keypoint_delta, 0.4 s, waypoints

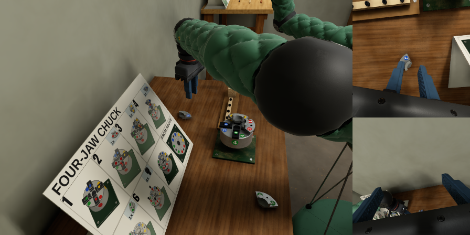R 175 109 996, -94 30 -15, -3 37 93, 110. L 18 465 735, 1 100 0, -57 1 -82, 26. Camera 1416, -5 61 79, 100 8 0

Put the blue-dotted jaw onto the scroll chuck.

R500500500501499500501499500 L466555529494501504503501497
